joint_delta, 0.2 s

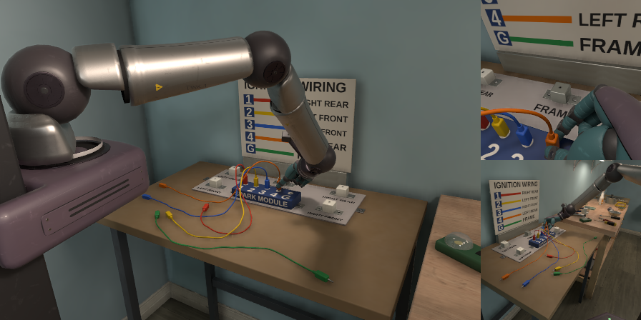R joints 42 88 24 56 51 40 -68, 673 -138 61, 3 68 -74, 100 -3 2, 1, tips 18 35 124, 17 56 126, 6 45 63, -10 43 56, -22 42 51. Torso joints 882. Base. Camera -294 -489 503, 84 43 -33, 44 -90 -5

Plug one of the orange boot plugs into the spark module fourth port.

R497514499493498496495499t503536482i507464478m500500500r500499500l501499501 B500500500
